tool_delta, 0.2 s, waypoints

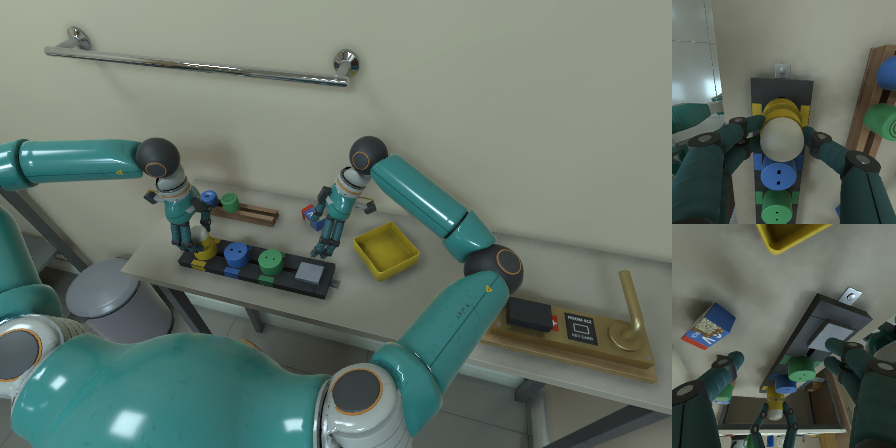R -64 626 525, -47 88 -6, 13 0 -99, 89, tips 0 -54 146, 12 53 146, -12 53 147. L -336 630 529, -1 100 4, 27 -4 96, 35, tips 0 25 145, 12 -28 147, -12 -26 146. Base. Camera 705, -3 75 66, 100 4 0

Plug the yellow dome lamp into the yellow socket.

R500500500500500500501t500500500i500500501m500500500 L501499513500500500485t500479492i500519495m500516495 B500500500
